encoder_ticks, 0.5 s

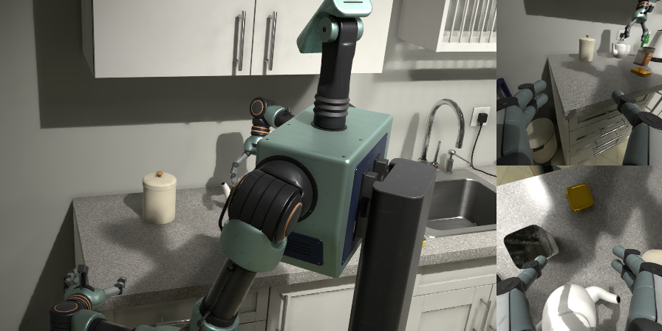R joints 24 56 65 69 -109 -46, 445 -555 168, -6 36 -93, 87 47 12, 98, tips 0 -58 145, 12 57 147, -12 57 146. L joints 12 4 72 85 -68 -2, 569 53 101, 38 -91 -18, -92 -38 0, 98, tips 0 58 146, 12 -57 147, -12 -57 146. Torso joints 872. Camera -265 1072 950, 38 -85 -38, -90 -43 7
2319,2686,2788,2836,811,1529,98,0,-58,145,12,57,147,-12,57,146,2187,2090,2866,3017,1274,2020,98,0,58,146,12,-57,147,-12,-57,146,872

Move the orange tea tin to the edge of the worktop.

2160,2809,2893,2892,824,1368,98,0,-59,145,12,57,146,-12,58,147,2188,2090,2864,3017,1275,2019,98,0,58,146,12,-57,146,-12,-57,146,872
